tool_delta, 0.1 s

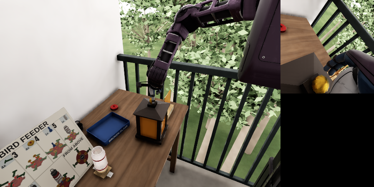R 47 453 674, 0 100 0, 2 0 100, 50, tips 12 8 105, 20 71 106, 5 70 105, -8 34 55, -18 33 50. Base. Camera 1450, -2 53 85, 100 4 0

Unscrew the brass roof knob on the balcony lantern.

R502498504500500499477t500513500i500488500m500487500r500500499l500500500
